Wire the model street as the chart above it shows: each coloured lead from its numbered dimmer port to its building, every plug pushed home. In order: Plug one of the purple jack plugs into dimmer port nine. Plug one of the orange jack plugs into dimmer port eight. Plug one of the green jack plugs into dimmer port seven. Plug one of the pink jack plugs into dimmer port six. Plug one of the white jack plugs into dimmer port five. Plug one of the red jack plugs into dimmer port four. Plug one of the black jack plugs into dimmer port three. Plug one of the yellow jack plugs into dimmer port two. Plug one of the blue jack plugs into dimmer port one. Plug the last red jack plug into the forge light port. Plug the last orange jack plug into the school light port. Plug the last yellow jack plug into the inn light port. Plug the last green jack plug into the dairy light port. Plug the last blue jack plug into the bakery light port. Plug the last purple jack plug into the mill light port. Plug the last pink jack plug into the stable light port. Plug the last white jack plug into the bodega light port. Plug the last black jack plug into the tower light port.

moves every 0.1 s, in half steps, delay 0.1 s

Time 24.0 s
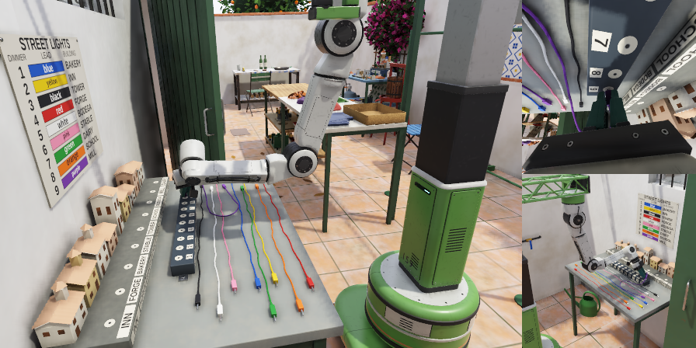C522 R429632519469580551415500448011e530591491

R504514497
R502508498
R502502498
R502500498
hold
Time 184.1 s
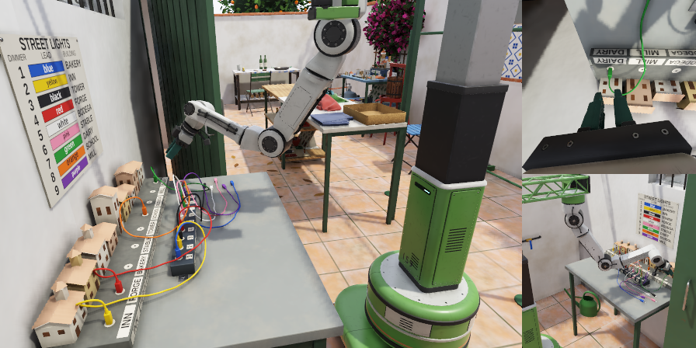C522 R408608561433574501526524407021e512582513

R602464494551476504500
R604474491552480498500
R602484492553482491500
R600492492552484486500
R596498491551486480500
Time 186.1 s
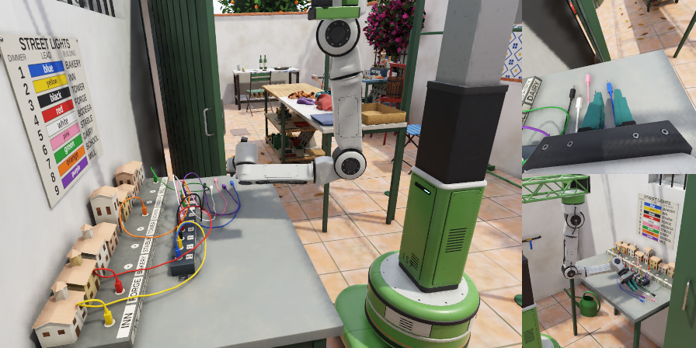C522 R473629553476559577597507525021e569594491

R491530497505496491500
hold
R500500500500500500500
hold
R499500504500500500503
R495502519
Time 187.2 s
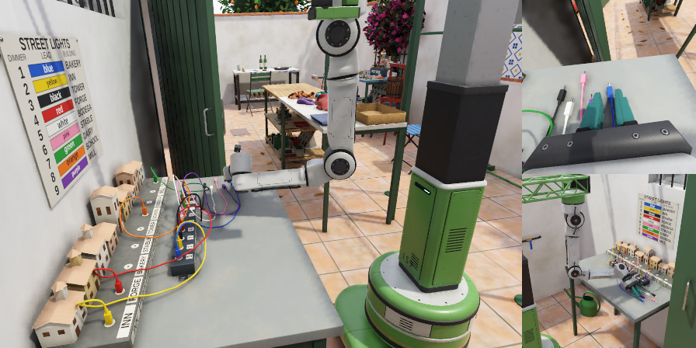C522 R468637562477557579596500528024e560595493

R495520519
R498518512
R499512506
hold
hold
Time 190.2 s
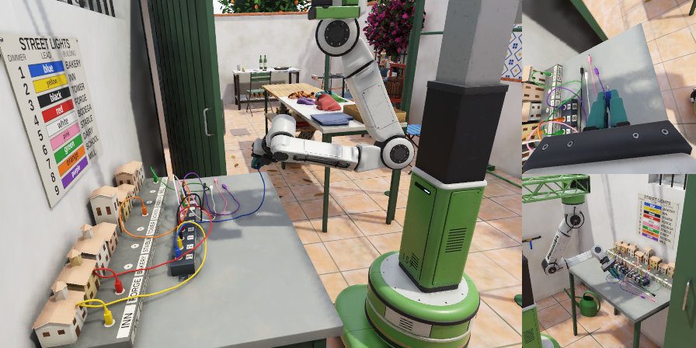C522 R494608524459571557591537519011e598584480

R457468395474502514500e461518494
R455470396472502515500e454520493
R455472396472502513500e449520496
R457476394470502513500e444520503
R457480394469504511500e438522504
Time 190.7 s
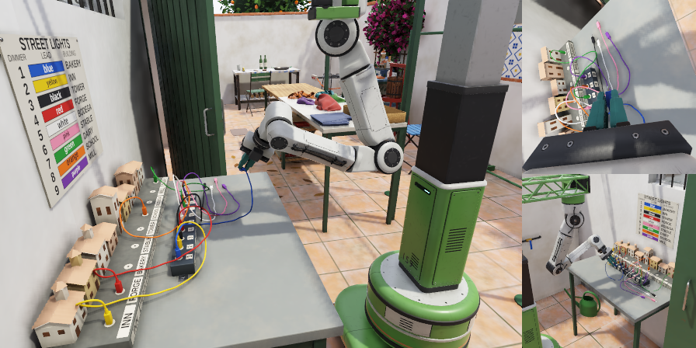C522 R483599494450578538585553504011e585589479

R457480394469504509500e430522505
R454482392467504507500
R452484392467506507500
R447486395466508505500
R441488398464508504500
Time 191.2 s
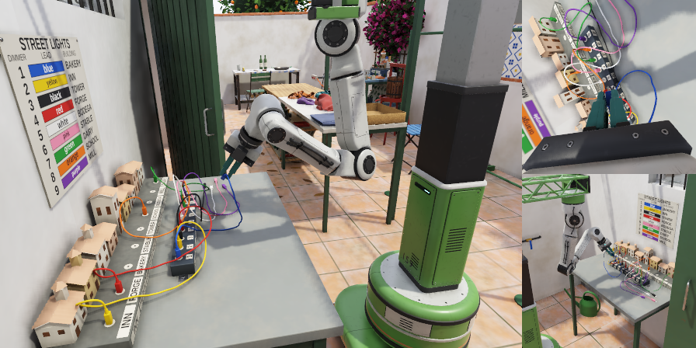C522 R472595468445581519581558486011e569593481

R436490405464508502500
R431492408464510502500
R422494415464512500500
R413498423463514498500
R406502434463518496500
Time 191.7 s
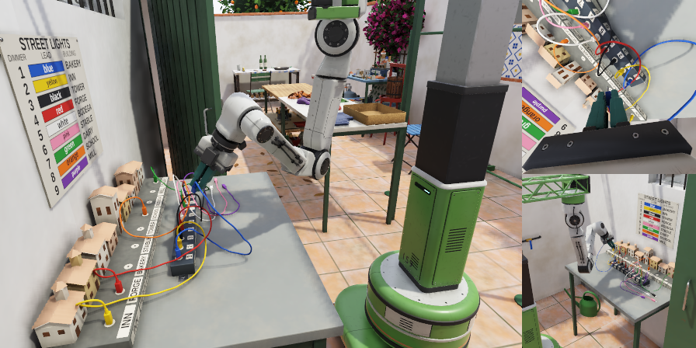C522 R453592441445583496576549458011e531592492

R402508443463520496500
R401522453463522494500
R403536461463526494500
R410554470462530492500e462482500
R421570476464532492500
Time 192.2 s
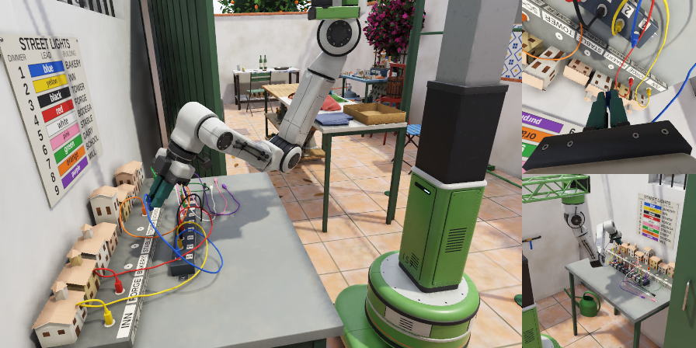C522 R428599428447583481567526431011e514585492

R435580486468534491500
R452584489474530490500
R467576495481524493500
R477566498487518496500
R488554498494510499500
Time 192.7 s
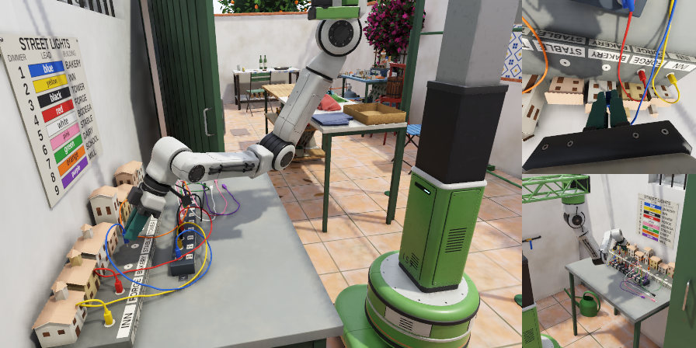C522 R415619424448582475548503412011e512584489

R490544502496506499500
R494536501
R496528501498504500500
R498514500
hold
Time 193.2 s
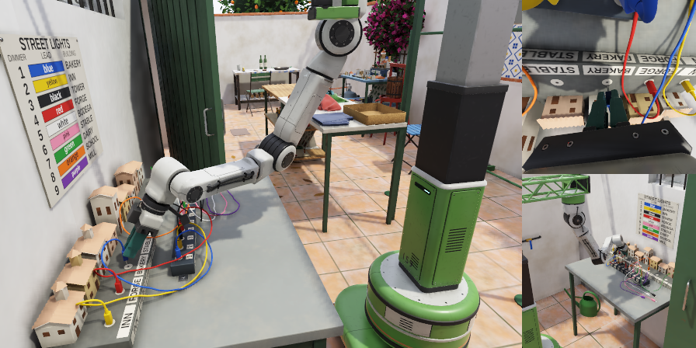C522 R413629424448581475543500410011e512584488

hold
R500504500
R500508500
R500508500
R500508500
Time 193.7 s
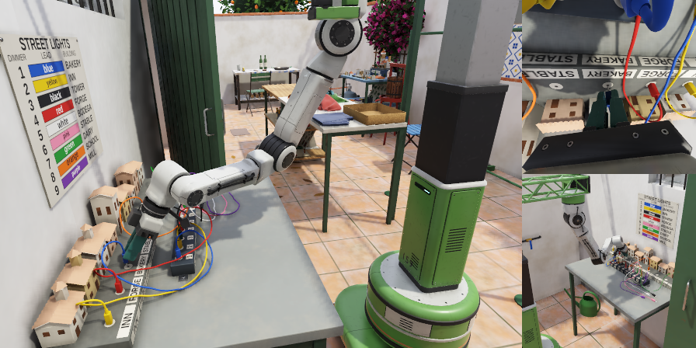C522 R413631424447581475543500410011e512584488

R500510500
R500514500
hold
hold
R500508500
R500502500
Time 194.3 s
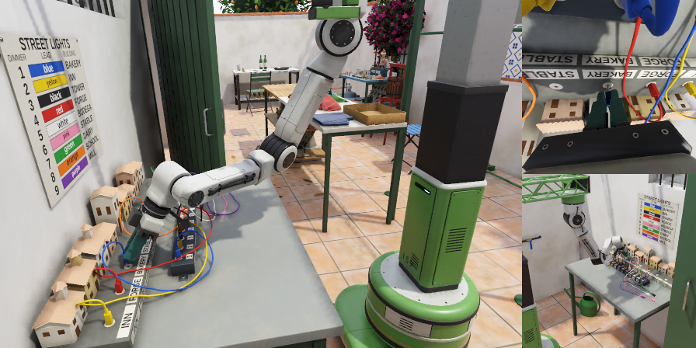C522 R413631424447581475543500410011e513584488

R500498500
R500494500
R500492500
hold
hold
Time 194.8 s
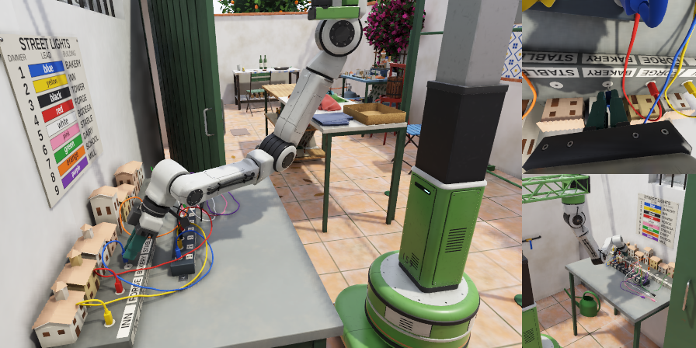C522 R413630424448581475543500410011e512584488

hold
R502500502
R504500501
R504502501
R502504500
R500506500
R500508500
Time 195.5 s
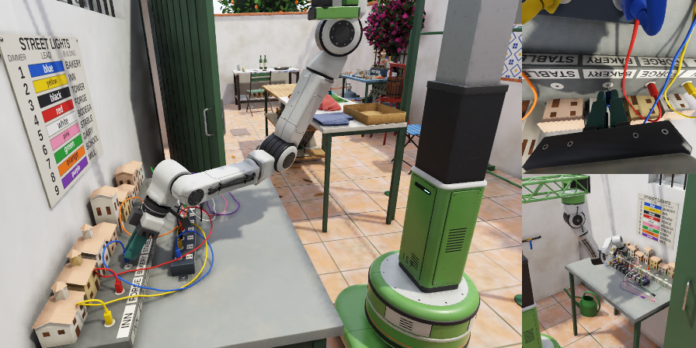C522 R414630424448581475543500410011e513584488

R500508500
R500510500
hold
hold
hold
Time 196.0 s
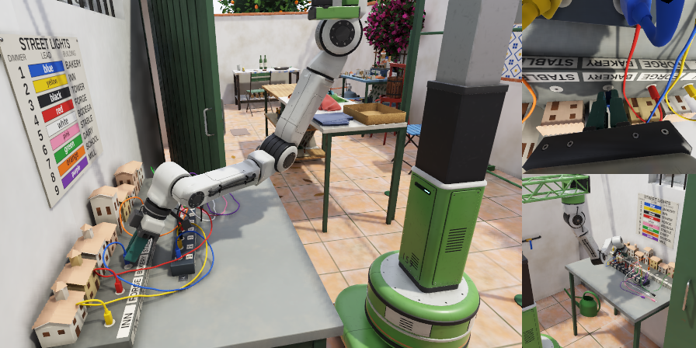C522 R414632424448581475543500410011e513584488

R500514500
R500522500
R500524500
R500524502
R500524502
R500516500
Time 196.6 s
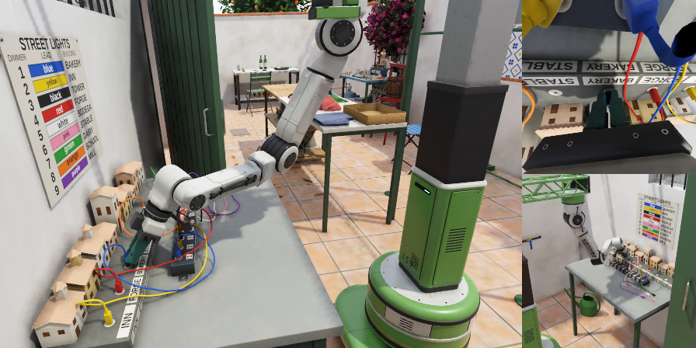C522 R414634424447581474543500410011e514585488

R500508500
R500502500
R500500500
hold
hold
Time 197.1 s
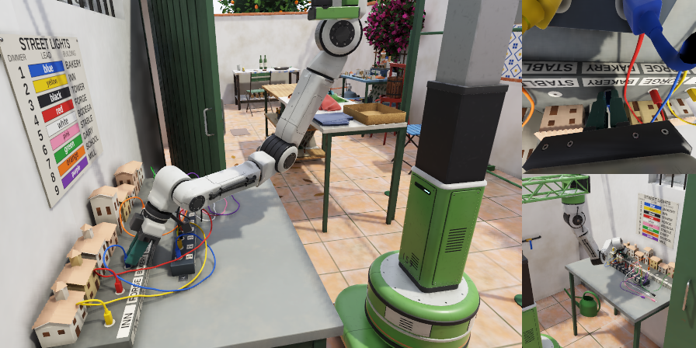C522 R414634424448581475543500410011e513585488

R500500500500500500510
hold
hold
hold
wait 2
R505484503
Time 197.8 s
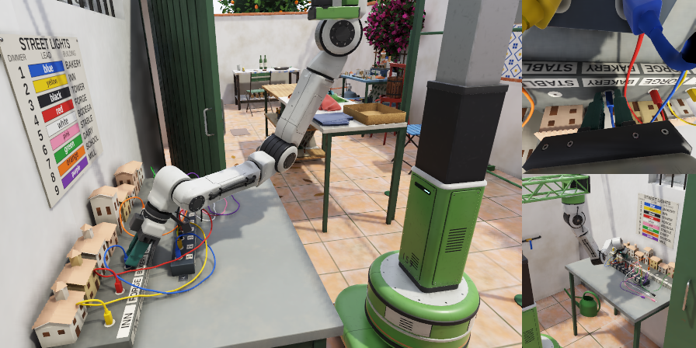C522 R414634424448581475543500410021e513585488

R513454508e506504513
R523428515503498506500
R530416524508492515500
R533422529514488526500
R532434537522486537500
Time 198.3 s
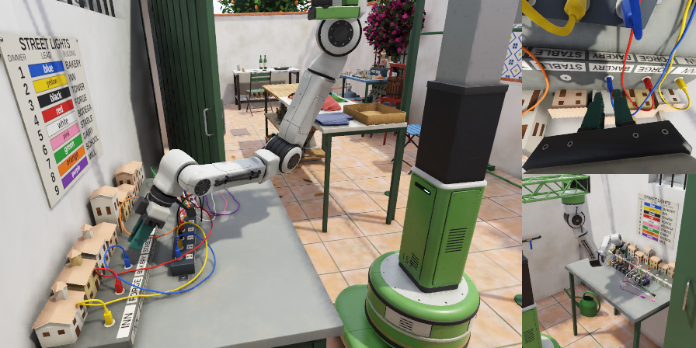C522 R419619428443578476547507412021e522588491

R534446547529486542500
R537452557535486541500
R542458570541490538500
R546464582546494533500
R549472591549498527500
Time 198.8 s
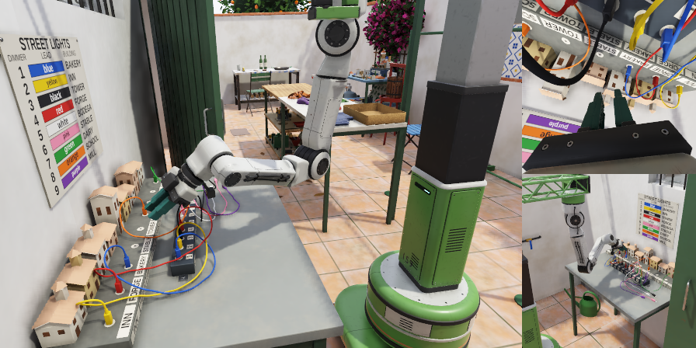C522 R428607441422561486548543424021e542594490

R551476601552500518500
R551482605552502510500
R552486609553506502500
R552490609554506493500
R552492609552506486500
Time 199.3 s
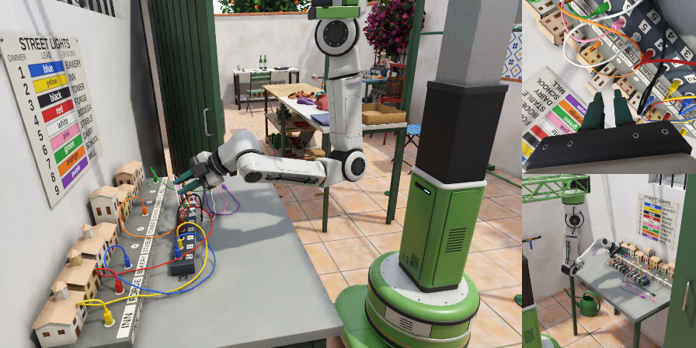C522 R442601470415551514541580456021e570593483

R550498609551506478500e533494489
R548502608550506474500
R545504606548504470500
R543506603545502466500
R540510601543500465500
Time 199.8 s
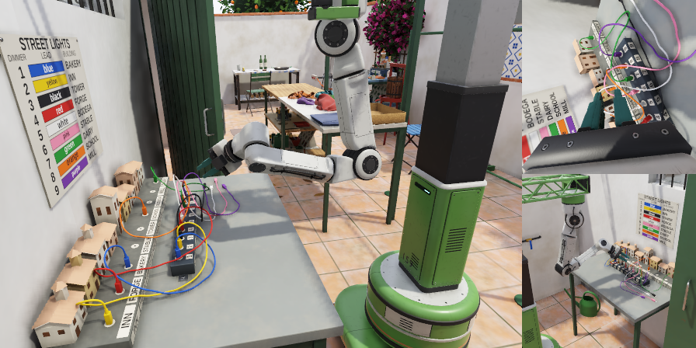C522 R455601498428556540559581492021e576592482

R538516601543498463500
R536522600540496461500
R534526596538496459500
R531532594536494458500
R527542593534492458500
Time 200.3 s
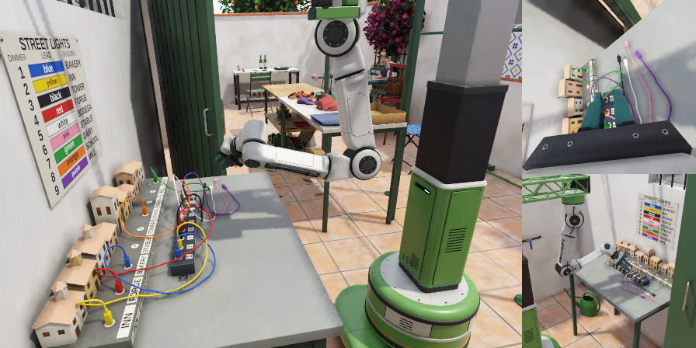C522 R464605521445560558580557518021e576592483

R520554588532490458500
R511568581532490456500
R503576566528490459500
R493578544521490468500
R488572524515494477500
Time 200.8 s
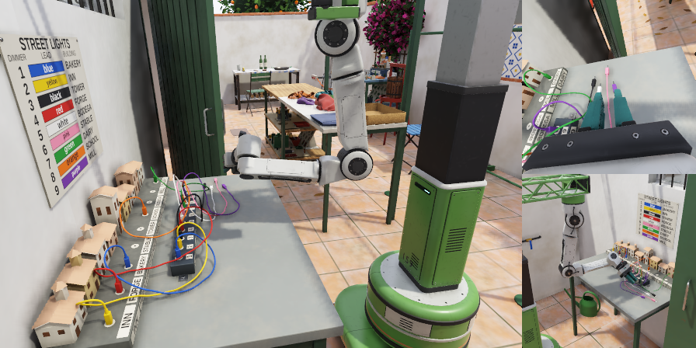C522 R468621544462559572592514537021e571594487

R485560510508496487500
R488542504503498493500
R494518501
hold
hold
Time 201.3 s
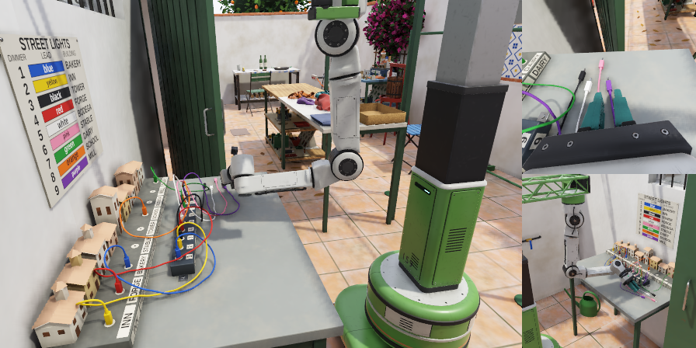C522 R465634547467557575591500541021e566594489

hold
R492504515
R487508530
R484514537
R485516533
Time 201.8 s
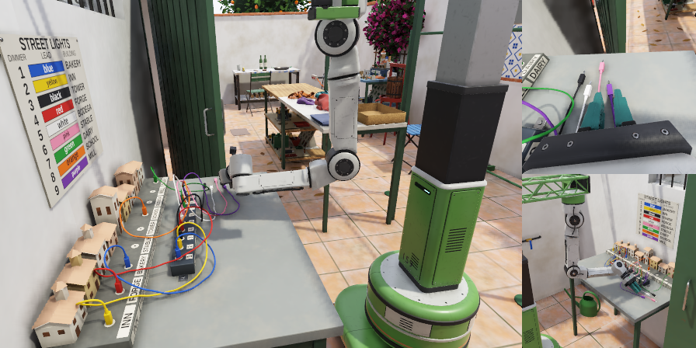C522 R463636551467557575591500541021e564595490

R490520528
R491520520
R496520513
R497518509
R499510504
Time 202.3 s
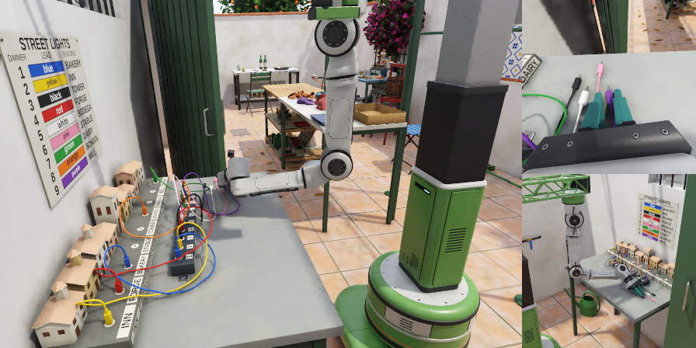C522 R461642557467558575591500541021e559595492

hold
hold
R500500500
R500500500500500500479
hold
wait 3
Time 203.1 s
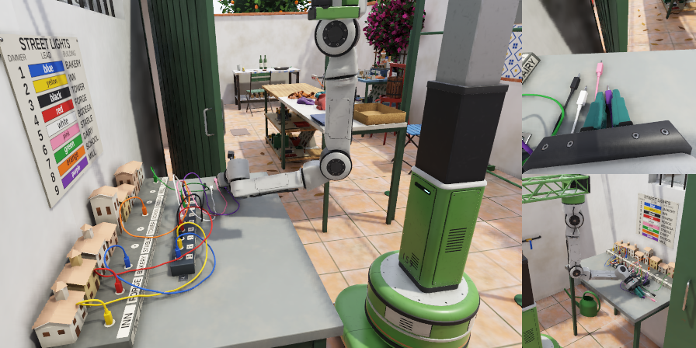C522 R460642557467558575591500541011e559595492

hold
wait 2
R521474503498500500500
R544448507496502503500
R564436510491502508500e558492470
R579434510485504508500
